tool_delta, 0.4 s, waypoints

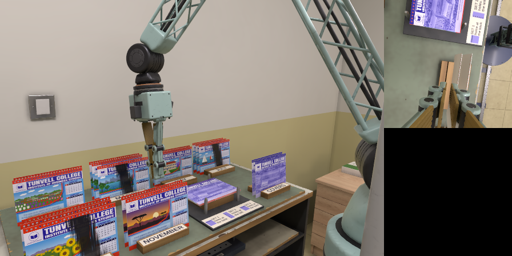R -102 300 813, 10 99 -10, 62 -14 -77, 8. Camera 498, 0 20 98, 100 -2 0

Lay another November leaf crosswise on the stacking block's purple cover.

R454522498505498500501
